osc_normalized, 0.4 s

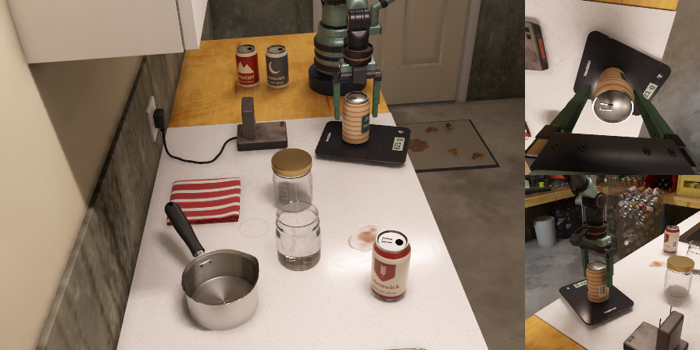R 358 -1 1006, 1 0 -100, 0 100 0, 80. Camera 1585 -204 1707, -82 -2 -58, 2 100 -7

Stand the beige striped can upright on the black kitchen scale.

[-0.003, 0.002, 0.078, 0.000, 0.000, 0.000, -1.00]
